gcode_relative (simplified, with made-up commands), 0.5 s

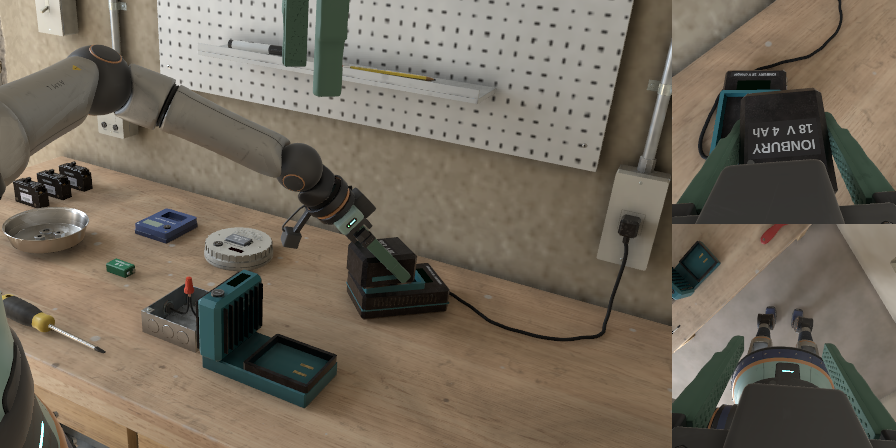R 346 30 505, 0 0 -100, 0 -100 0, 80. L 603 452 105, 68 3 -73, 6 -100 1, 72. Camera 216 -453 608, 28 87 -41, 96 -28 6

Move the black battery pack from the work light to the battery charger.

T2 G91 G1 X7.1 Y7.0 Z0.9 A0.0 B-0.4 C-3.5 S62.1
